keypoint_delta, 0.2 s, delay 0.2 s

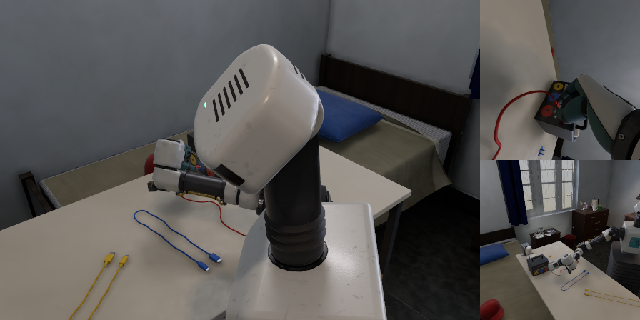R -153 687 1122, 57 68 47, -64 1 77, 1, tips 16 35 124, 16 58 126, 6 45 63, -10 42 56, -22 42 51. Base. Camera 767, 0 51 86, 100 1 0

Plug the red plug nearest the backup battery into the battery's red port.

R502503502496501504502501497t501508498i501492498m500500500r500500500l501500500 B500500500
